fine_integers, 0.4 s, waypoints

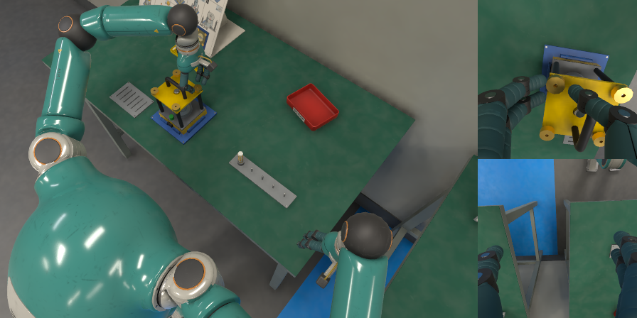R 322 -427 203, 1 1 -100, 0 100 1, 126, tips 0 -75 146, 12 74 147, -12 74 147. L 508 165 164, 0 0 -100, -100 -9 0, 25, tips 0 22 146, 12 -21 146, -12 -21 147. Base. Camera 97 -376 968, 33 31 -89, 65 -76 -2
32185,-42691,20336,23,31336,134,12610,0,-7490,14558,1152,7365,14673,-1151,7365,14673,50831,16452,16417,-23206,21122,6,2546,0,2163,14554,1152,-2082,14646,-1152,-2103,14683,0,0,0

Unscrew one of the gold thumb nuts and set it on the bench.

32201,-42684,20339,21,31335,134,12610,0,-7487,14560,1152,7360,14675,-1151,7360,14675,50835,16420,15465,-23209,21125,10,2553,0,2184,14554,1152,-2070,14611,-1151,-2089,14607,0,1,-1
